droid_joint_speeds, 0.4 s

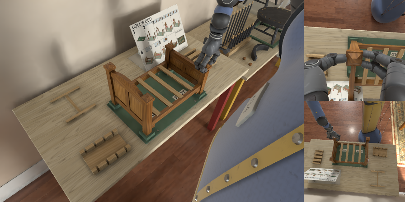R joints 62 106 -102 118 -50 -10 29, 289 -716 975, 1 2 -100, 38 93 2, 36, tips 0 -30 158, 15 29 160, -15 29 159. Torso joints 948. Base. Camera 206 165 1694, 26 -59 -77, -91 -42 2

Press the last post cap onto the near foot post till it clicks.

[-0.02, -0.03, -0.03, -0.02, 0.05, -0.01, -0.01, 0.86, 0.000, 0.000, 0.000, 0.000, 0.000, 0.000, 0.000, 0.000, 0.000, 0.000, 0.000, 0.000, 0.000]
